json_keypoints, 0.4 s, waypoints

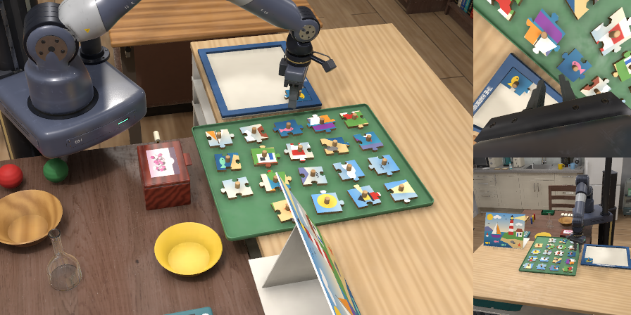R 333 515 66, -1 1 -100, 57 -82 -1, 30. Base. Camera 1191 -485 1011, -55 51 -66, 66 75 3
{"arm": {"points": [333.8, 514.0, 186.5, 319.0, 535.1, 66.7, 347.1, 494.3, 66.3]}, "base": [0.0, 0.0, 0.000]}

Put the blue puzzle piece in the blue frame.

{"arm": {"points": [364.5, 467.7, 169.0, 350.3, 487.8, 49.0, 379.6, 447.9, 49.1]}}
